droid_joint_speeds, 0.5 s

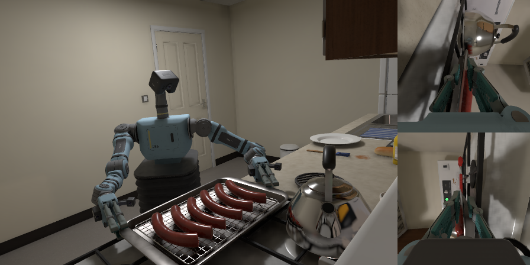R joints 63 -8 32 66 -28 20, 743 -18 58, 84 54 -8, -7 -4 -100, 16. L joints 5 60 110 18 -33 -46, 538 438 62, 98 9 -15, 15 1 99, 16. Torso joints 237. Camera 1362 257 432, -98 -5 -20, -4 100 -9

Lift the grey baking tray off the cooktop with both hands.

[0.03, -0.03, -0.07, 0.05, 0.04, -0.06, 0.87, 0.12, -0.16, -0.03, 0.07, -0.09, -0.23, 0.87, 0.000]
